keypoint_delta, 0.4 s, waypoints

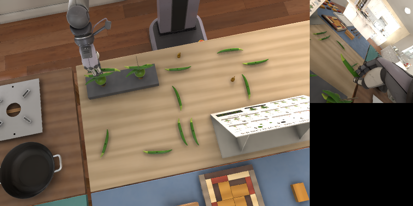R -235 868 411, 7 100 -5, 9 -6 -99, 6, tips 13 30 104, 20 49 105, 6 48 105, -8 36 47. Base. Camera 1109, -3 95 31, 100 3 0

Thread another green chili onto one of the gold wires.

R448482521498500499504501512t502514495i499493498m499492496r500500500 B500500500
